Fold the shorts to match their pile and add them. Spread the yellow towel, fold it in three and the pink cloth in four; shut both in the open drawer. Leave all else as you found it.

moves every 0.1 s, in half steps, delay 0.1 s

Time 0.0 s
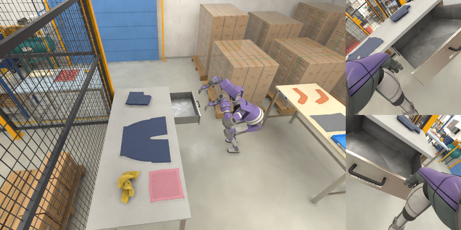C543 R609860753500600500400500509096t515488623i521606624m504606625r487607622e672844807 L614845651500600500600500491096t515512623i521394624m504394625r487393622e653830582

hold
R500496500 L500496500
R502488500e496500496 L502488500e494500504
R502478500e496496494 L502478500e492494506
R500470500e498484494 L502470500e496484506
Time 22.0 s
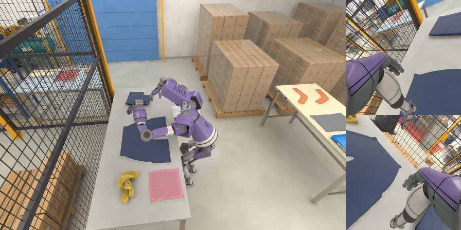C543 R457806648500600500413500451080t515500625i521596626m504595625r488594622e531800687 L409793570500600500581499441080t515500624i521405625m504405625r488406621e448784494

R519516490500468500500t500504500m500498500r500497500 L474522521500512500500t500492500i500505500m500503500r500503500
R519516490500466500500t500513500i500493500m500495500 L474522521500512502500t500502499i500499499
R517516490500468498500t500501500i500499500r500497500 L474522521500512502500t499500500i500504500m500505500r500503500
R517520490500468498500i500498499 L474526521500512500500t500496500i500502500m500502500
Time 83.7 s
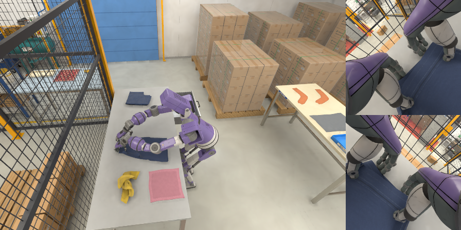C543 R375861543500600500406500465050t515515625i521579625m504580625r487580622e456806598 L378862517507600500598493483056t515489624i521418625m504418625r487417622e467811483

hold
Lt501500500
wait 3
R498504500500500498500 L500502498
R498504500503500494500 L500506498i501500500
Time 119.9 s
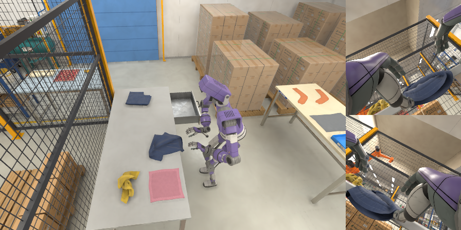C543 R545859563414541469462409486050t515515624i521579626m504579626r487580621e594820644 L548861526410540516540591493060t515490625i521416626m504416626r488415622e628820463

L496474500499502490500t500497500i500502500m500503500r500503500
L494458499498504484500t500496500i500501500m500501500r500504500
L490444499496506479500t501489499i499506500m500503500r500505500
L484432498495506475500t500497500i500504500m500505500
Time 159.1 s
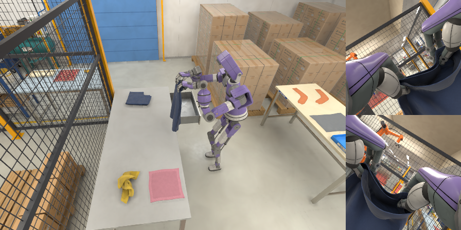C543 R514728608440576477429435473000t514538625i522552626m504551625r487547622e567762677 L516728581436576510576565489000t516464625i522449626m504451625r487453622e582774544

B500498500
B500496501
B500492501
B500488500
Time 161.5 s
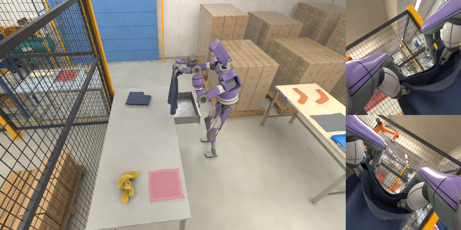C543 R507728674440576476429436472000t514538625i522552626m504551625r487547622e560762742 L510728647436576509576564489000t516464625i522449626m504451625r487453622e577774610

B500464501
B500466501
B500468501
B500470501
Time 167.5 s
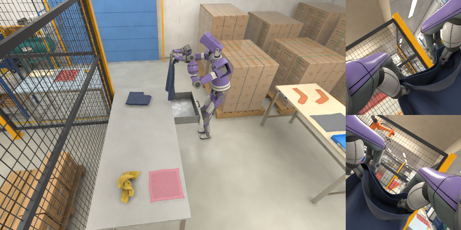C543 R499728739440576476429436471000t514538625i522552626m504551625r487547622e552762810 L502728712436576509576564490000t516464625i522449626m504451625r487453622e569774678

B501466500
B500465500
B500464500
B500463500
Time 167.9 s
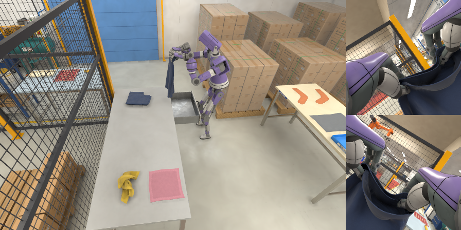C543 R497728754440576476429436471000t514538625i522552626m504551625r487547622e550762825 L500728727436577509576564490000t516464625i522449626m504451625r487453622e567774692

B500462500
B501461500
B501460500
B500460500
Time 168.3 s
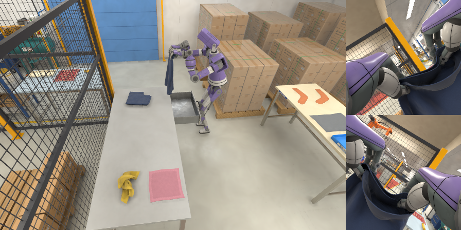C543 R495728771440576476429436471000t514538625i522552626m504551625r487547622e548762841 L499728743436576509576564490000t516464625i522449626m504451625r487453622e565774709

B500460500
B500460500
B501460499
B501460499
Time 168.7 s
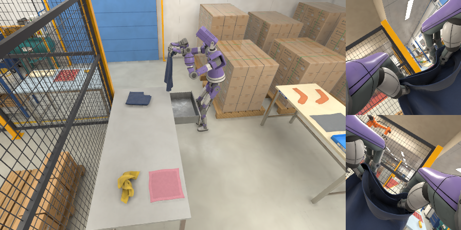C543 R493728788440576476429435471000t514538625i522552626m504551625r487547622e546762858 L496728761436576509576564490000t516464625i522449626m504451625r487453622e563774726

B500459500
B500460500
B500460500
B501460500
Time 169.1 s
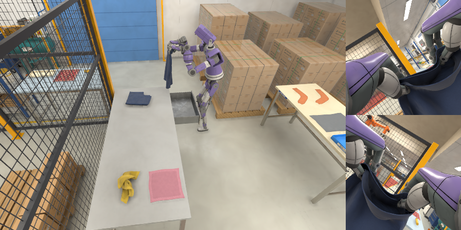C543 R491728806440576476429436471000t514538625i522552626m504551625r487547622e544762876 L494728779436577509576564490000t516464625i522449626m504451625r487453622e561774744

B501460500
B500462500
B500463500
B500464500
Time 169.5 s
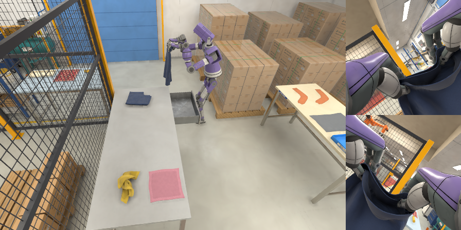C543 R489728823440576476429436471000t514538625i522552626m504551625r487547622e542762893 L492728796436577509576564490000t516464625i522449626m504451625r487453622e559774761

B500464500
B500465500
B501467499
B501469499
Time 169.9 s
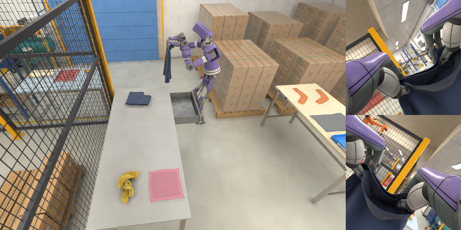C543 R487728839440576476429436471000t514538625i522552626m504551625r487547622e540762909 L490728812436576509576564490000t516464625i522449626m504451625r487453622e557774776

B500470500
B500471500
B500472500
B500474500
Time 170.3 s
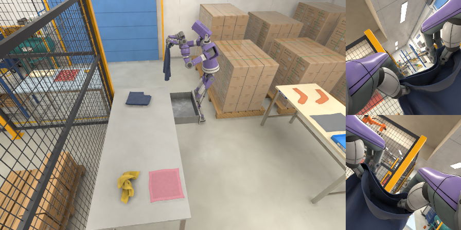C543 R485728852440576476429436471000t514538625i522552626m504551625r487547622e538762922 L489728825436576509576564490000t516464625i522449626m504451625r487453622e555774790

B500475500
B501477500
B501479500
B500482500
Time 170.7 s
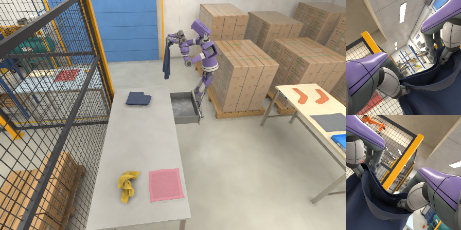C543 R484728863440576476429435472000t514538625i522552626m504551625r487547622e537762933 L487728836436576509576564490000t516464625i522449626m504451625r487453622e554774801

B500484500
B500485500
B500487500
B500489500
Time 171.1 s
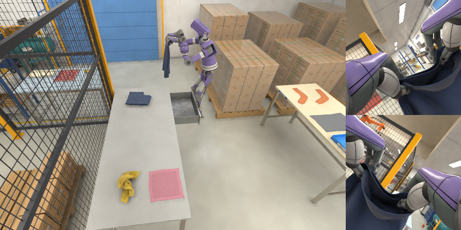C543 R483728870440576476429435472000t514538625i522552626m504551625r487547622e536762940 L486728843436576509576564490000t516464625i522449626m504451625r487453622e553774808

B500491500
B500493500
B500496500
B500498500
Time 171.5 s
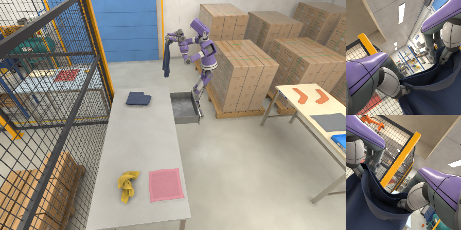C543 R483728874440576476429435472000t514538625i522552626m504551625r487547622e536762944 L486728847436576509576564490000t516464625i522449626m504451625r487453622e553774812

B501498501
B504496504
B509492510
B514487515
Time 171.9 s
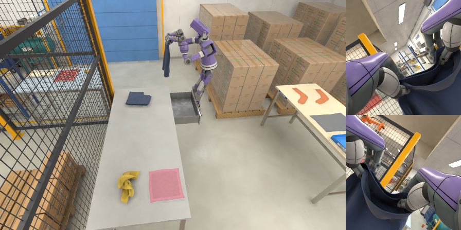C543 R483728875440576476429435471000t514538625i522552626m504551625r487547622e535762945 L486728847436576509576565490000t516464625i522449626m504451625r487453622e552774813

B519482520
B523479524
B527476529
B531473533
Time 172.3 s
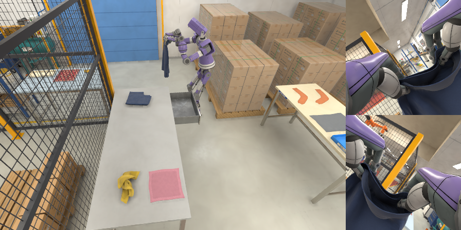C543 R475728873442576473431435467000t515538625i522552626m504551625r487547622e523762946 L479728846436576505576564494000t516464625i522449626m504451625r487453622e548774815

B533471536
B537468539
B538466541
B540465542
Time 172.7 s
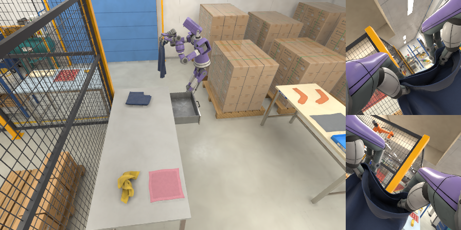C543 R461728868445576467435435460000t515538625i522552626m504551625r487547622e500762946 L468728842436576498576565503000t516464625i522449626m504451625r487453622e540774818

B541465543
B541465543
B540465543
B540465543
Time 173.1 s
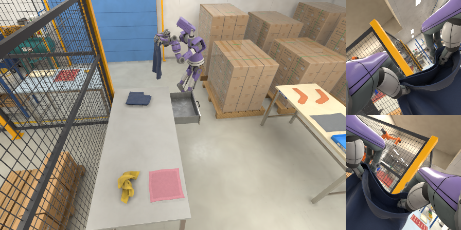C543 R444728860450576460441436452000t515538625i522552626m504551625r487547622e474762943 L455728835436576490575564513000t516464625i522450626m504450625r487453622e529774822

B539466541
B537467540
B534470536
B531473533
